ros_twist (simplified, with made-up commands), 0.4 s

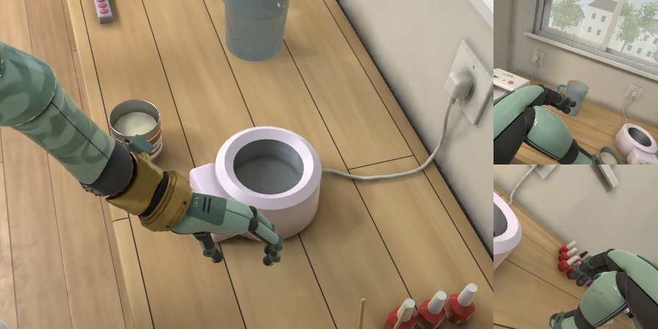R 326 -434 112, 6 -27 -96, 38 -89 27, 49, tips 13 9 105, 20 70 105, 5 70 105. L 441 31 283, -15 -87 -47, -99 17 0, 81, tips 13 10 103, 18 -89 104, 3 -89 105. Camera -30 -603 769, 56 27 -78, 47 -88 4

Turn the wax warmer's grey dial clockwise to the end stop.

right_twist: {linear: {x: 0.047, y: 0.140, z: -0.072}, angular: {x: -0.45, y: -0.96, z: -0.65}}
right_gripper: {position: 0.049}
right_thumb: {thumb_x: 0.000, thumb_y: 0.000, thumb_z: 0.000}
right_index: {index_x: 0.000, index_y: 0.000, index_z: 0.000}
right_middle: {middle_x: 0.000, middle_y: 0.000, middle_z: 0.000}
left_twist: {linear: {x: 0.006, y: 0.005, z: -0.002}, angular: {x: 0.00, y: 0.00, z: 0.00}}
left_gripper: {position: 0.081}
left_thumb: {thumb_x: 0.000, thumb_y: 0.000, thumb_z: 0.000}
left_index: {index_x: 0.000, index_y: 0.000, index_z: 0.000}
left_middle: {middle_x: 0.000, middle_y: 0.000, middle_z: 0.000}
